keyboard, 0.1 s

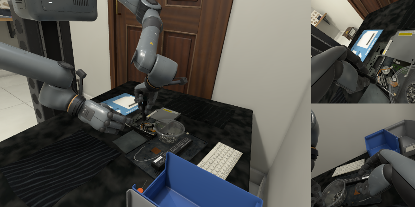R -75 318 516, 72 49 48, 55 0 -83, 8, tips 17 29 123, 25 64 125, 6 44 75, -13 40 67. L -15 343 650, -8 100 1, 47 4 -88, 7, tips 16 -34 123, 24 -57 124, 6 -59 124, -14 -43 56. Base. Camera 960, 3 44 90, 100 -7 0

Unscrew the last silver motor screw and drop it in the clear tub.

R> x1 L> a1 w1 q11 x7
